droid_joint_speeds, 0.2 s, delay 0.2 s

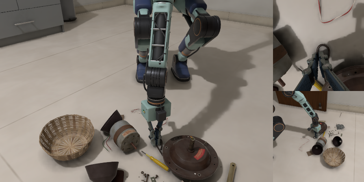R joints 17 115 2 37 2 25 -37, 531 -136 22, 6 2 -100, -31 95 0, 5. Torso joints 6. Camera 1139 -259 636, -85 7 -53, 8 100 0

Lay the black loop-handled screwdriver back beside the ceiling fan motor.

[-0.01, 0.03, 0.00, -0.05, 0.00, 0.02, 0.01, 1.00, 0.000]
